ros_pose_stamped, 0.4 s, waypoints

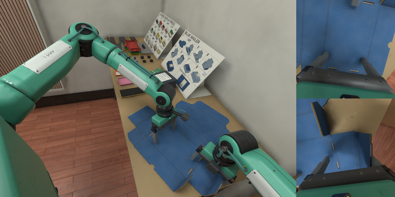R 554 -165 23, 0 6 -100, -1 -100 -6, 110. L 556 50 16, -1 -22 -98, -100 3 0, 109. Base. Camera 211 -136 573, 54 49 -68, 73 -68 8
right_pose: {position: {x: 0.5542, y: -0.1655, z: 0.0234}, orientation: {x: -0.999, y: 0.006, z: -0.002, w: 0.032}}
right_gripper: {position: 0.1100}
left_pose: {position: {x: 0.5561, y: 0.0498, z: 0.0164}, orientation: {x: 0.694, y: -0.712, z: 0.077, w: 0.079}}
left_gripper: {position: 0.1095}
base: {forward: 0.0000, left: 0.0000, turn_left: 0.000}

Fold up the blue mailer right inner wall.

right_pose: {position: {x: 0.5559, y: -0.1486, z: 0.0137}, orientation: {x: -1.000, y: 0.006, z: -0.003, w: 0.028}}
left_pose: {position: {x: 0.5550, y: 0.0492, z: -0.0012}, orientation: {x: 0.695, y: -0.711, z: 0.075, w: 0.083}}
left_gripper: {position: 0.1100}
base: {forward: -0.0001, left: 0.0000, turn_left: 0.000}
